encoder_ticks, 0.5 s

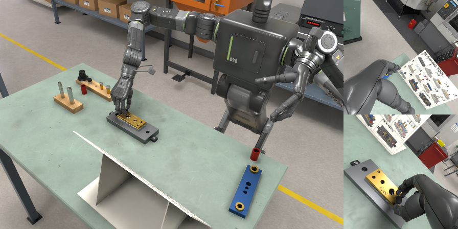R joints 96 77 -112 115 63 -43 36, 443 -335 72, -1 -1 -100, 97 24 -1, 24, tips 15 27 124, 24 66 126, 6 67 125, -10 40 64, -21 38 57. L joints 68 59 -25 138 68 -103 144, 404 214 370, 57 -68 -47, -55 -73 40, 96, tips 15 12 123, 21 -106 124, 4 -106 125, -13 -107 122, -28 -104 102. Torso joints 347. Base. Camera 1087 369 816, -63 -45 -63, -61 79 5
3143,2922,776,3353,2762,1558,2460,24,15,27,124,24,66,126,6,67,125,-10,40,64,-21,38,57,2823,2721,1766,3623,2825,878,3690,96,15,12,123,21,-106,124,4,-106,125,-13,-107,122,-28,-104,102,347,0,0,2048

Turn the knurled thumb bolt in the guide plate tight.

3154,2896,773,3192,3307,1568,1632,24,15,26,124,24,66,126,6,66,125,-10,40,66,-21,39,59,2831,2718,1766,3620,2828,874,3690,96,15,12,123,21,-106,124,4,-106,125,-13,-107,122,-28,-104,102,345,0,0,2048
